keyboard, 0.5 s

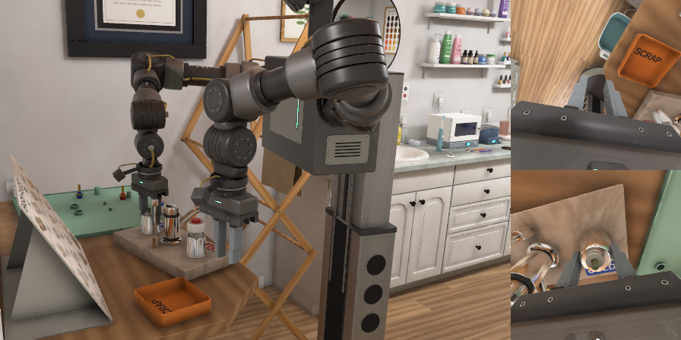R -274 479 1326, 0 100 0, -71 0 71, 47. L -40 385 885, 0 100 0, -71 0 71, 28. Base. Camera 550, 1 24 97, 100 -3 0

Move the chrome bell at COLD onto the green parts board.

R> a1 r45 x10
